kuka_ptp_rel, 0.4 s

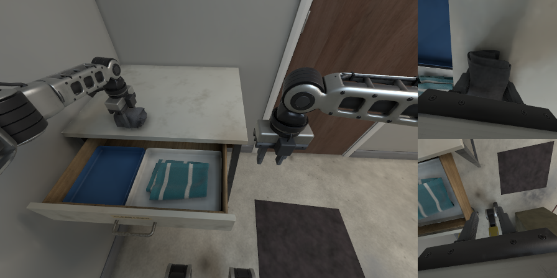R joints 86 44 -94 117 84 -85 74, 378 -144 217, 0 0 -100, -1 -100 0, 40. L joints 74 30 -80 38 80 -79 93, 595 338 141, 2 0 -100, 100 -9 2, 56. Torso joints 411. Base. Head 3 49. Camera 118 4 586, 66 3 -75, 5 -100 0

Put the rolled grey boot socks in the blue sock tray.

L: PTP_REL {A1 -0.18, A2 0.79, A3 0.20, A4 1.31, A5 0.08, A6 -0.07, A7 0.47}
L: GRIP(38.4)
